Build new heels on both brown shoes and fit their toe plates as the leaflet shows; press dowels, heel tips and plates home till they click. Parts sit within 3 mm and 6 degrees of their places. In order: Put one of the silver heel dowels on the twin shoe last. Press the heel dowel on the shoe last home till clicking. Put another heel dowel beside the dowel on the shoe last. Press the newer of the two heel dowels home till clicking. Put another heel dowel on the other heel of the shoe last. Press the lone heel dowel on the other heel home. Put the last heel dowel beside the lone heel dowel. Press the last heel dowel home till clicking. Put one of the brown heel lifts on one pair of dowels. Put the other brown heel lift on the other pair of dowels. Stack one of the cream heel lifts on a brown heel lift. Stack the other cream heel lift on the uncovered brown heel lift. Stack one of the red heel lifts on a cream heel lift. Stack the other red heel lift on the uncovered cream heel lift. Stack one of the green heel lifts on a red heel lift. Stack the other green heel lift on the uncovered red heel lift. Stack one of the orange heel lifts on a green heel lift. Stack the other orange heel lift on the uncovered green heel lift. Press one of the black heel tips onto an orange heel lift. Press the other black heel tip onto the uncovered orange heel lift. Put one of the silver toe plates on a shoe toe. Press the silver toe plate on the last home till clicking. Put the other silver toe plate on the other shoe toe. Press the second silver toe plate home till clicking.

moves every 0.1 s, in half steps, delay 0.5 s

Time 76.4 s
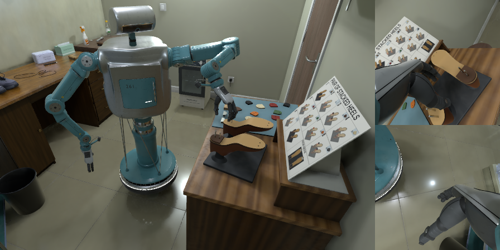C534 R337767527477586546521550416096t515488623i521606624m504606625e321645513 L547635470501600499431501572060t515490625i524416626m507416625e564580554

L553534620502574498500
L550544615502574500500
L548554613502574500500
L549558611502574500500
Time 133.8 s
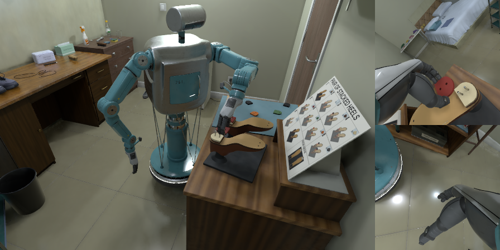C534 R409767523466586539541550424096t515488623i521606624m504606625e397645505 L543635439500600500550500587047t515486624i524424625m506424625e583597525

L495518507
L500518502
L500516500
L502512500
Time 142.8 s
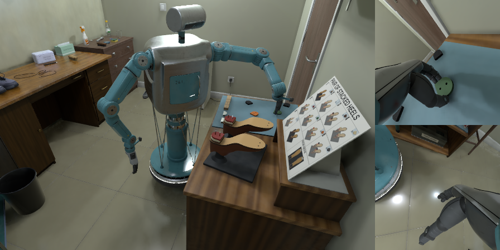C534 R409767523466586539541550424096t515488623i521606624m504606625e397645505 L654682562500600501451501413044t515484624i524425626m507425625e623605603

L409458408500562500500e503498450
L411458408500566502500
L411458408500570502500
L415456411500574500500
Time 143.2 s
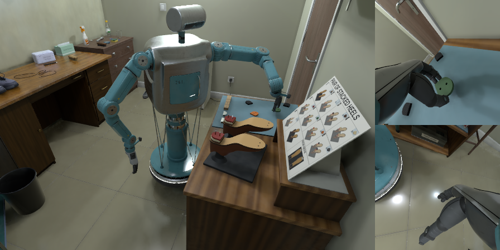C534 R409766523466586539541550424096t515488623i521606624m504606625e397645505 L647673555500600500441501419044t515484624i524425626m507425625e623603602

L418452416500574500500
L423448421500574502500e496482453
L429444422500576502500e497474461
L434438425500576500500e496470465
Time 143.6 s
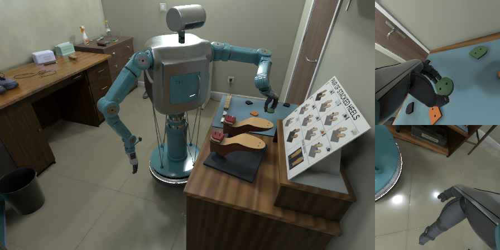C534 R409766523466586539541550424096t515488623i521606624m504606625e397645505 L628664536501600501413501451044t515484624i524425626m507425625e624604592

L438434428500574500500
L438438428500574502500
L437446423500574502500
L432460418500576500500
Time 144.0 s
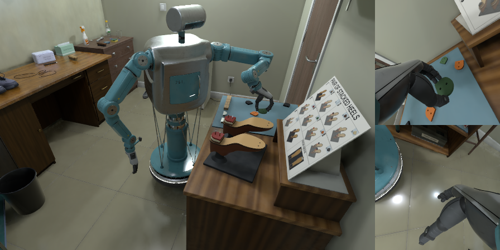C534 R409767523466586539541550424096t515488623i521606624m504606625e397645505 L611654519501600501400501502044t515484624i524425626m507425625e623602581

L429472412498576500500e484486452
L425484409498576502500
L422492404500574502500
L418498402500574502500
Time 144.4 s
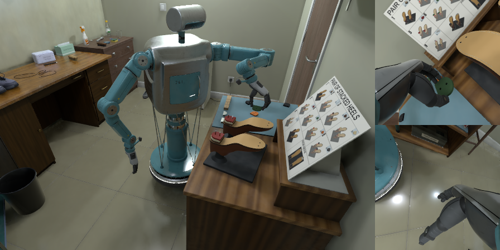C534 R409767523466586539541550424096t515488623i521606624m504606625e397645505 L597641503501600500416501554044t515484624i524425626m507425625e622597574

L417502397498574502500
L415502397498570502500e448504419
L416502395498566502500e433502410
L416502395498560500500e419504410
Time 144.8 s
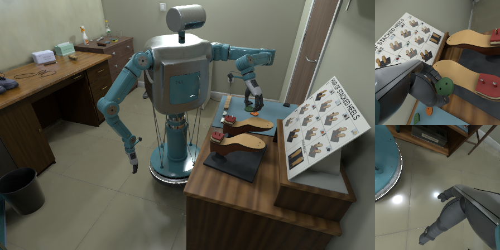C534 R409767523466586539541550424096t515488623i521606624m504606625e397645505 L583635486501600500456501590044t515484624i524425626m507425625e618594564

L416504395500554502500e401508409
L425504409500542502500
L443506433498528502500
L469506460498516500500
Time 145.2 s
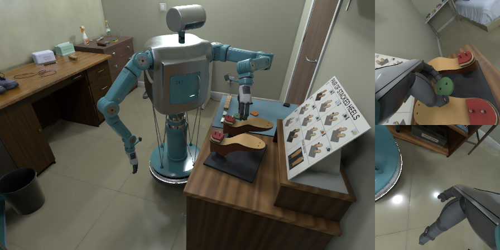C534 R409766523466586539541550424096t515488623i521606624m504606625e397645505 L565634465501600500507500600044t515484624i524425626m507425625e609595548

L489504484
hold
hold
hold
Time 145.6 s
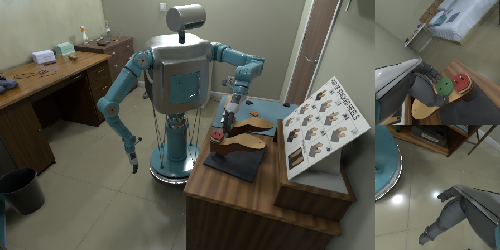C534 R409767523466586539541550424096t515488623i521606624m504606625e397645505 L548634444500600500544500590044t515484624i524425626m507425625e590595530

hold
hold
hold
L491506515500498500500
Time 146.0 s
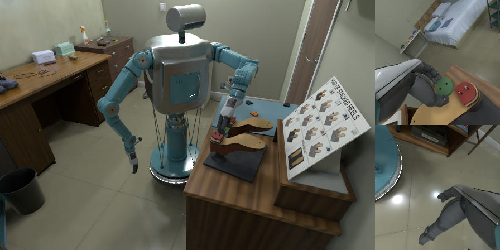C534 R409767523466586539541550424096t515488623i521606624m504606625e397645505 L543635439500600499551500586044t515484624i524425626m507425625e583596525

L484514532500496500500
L481518539500496500500
L483516536500496500500
L488516522
L495518507
L500518500
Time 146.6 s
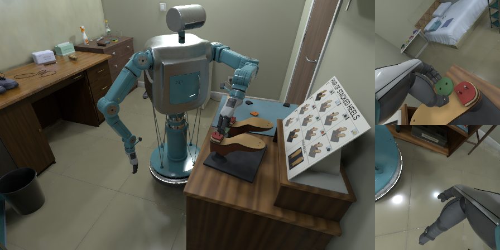C534 R409767523466586539541550424096t515488623i521606624m504606625e397645505 L543635440500600499550501587044t515484624i524425626m507425625e584596526

L500518500
L500510500
hold
hold
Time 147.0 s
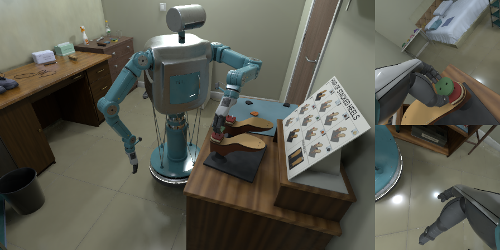C534 R409766523466586539541550424096t515488623i521606624m504606625e397645505 L540639447500600499548501588044t515484624i524425626m507425625e589598529

L500514500e502500500
L500526500
L500522500
L500510500t500495500i500502500m500502500
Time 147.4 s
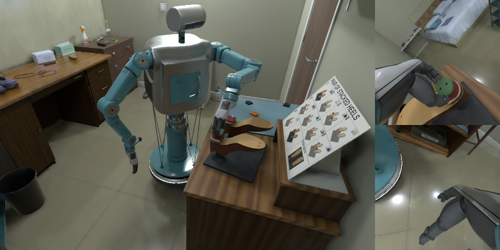C534 R409766523466586539541550424096t515488623i521606624m504606625e397645505 L540642447500600499548501588044t515484624i524425626m507425625e589600529

Lt500498500i500501500m500501500
Lt500501500i500499500m500499500
Li500499500m500499500
Lt500502500i500498500m500498500
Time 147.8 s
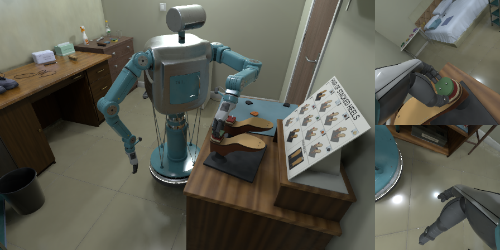C534 R409767523466586539541550424096t515488623i521606624m504606625e397645505 L540645447500600499548501588044t515484624i524425626m507425625e589601529

Lt500503500i500497500m500497500
hold
Lt500501500i500497500m500497500
hold
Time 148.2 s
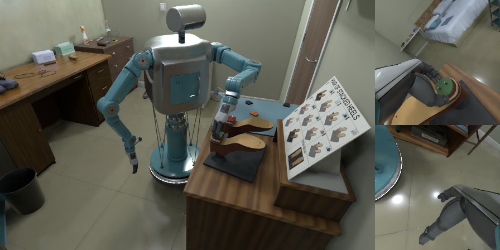C534 R409766523466586539541550424096t515488623i521606624m504606625e397645505 L540646447500600499548501588045t515485625i524424626m507424626e589601529

Li500499500
Lt500499500
hold
hold
